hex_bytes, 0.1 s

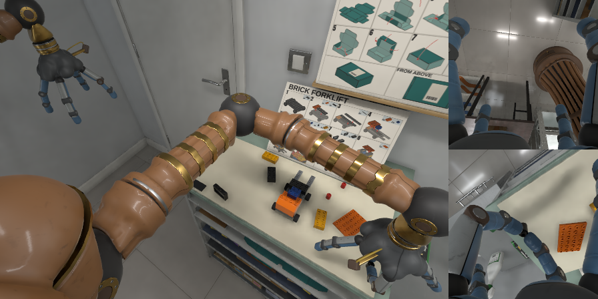R 322 661 195, 0 100 0, 40 -1 92, 11, tips 0 -15 163, 126 0 172, 0 16 163, -135 0 167. L -550 413 689, 0 100 0, 96 0 29, 195, tips 0 110 179, 110 0 179, 0 -110 179, -110 0 179. Base. Camera 748, -6 71 70, 100 9 0

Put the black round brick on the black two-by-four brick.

9008EA7A0804805777FFF8008008008008008008008008008008008008087FC804800800800000800800800800800800800800800800800800800800800
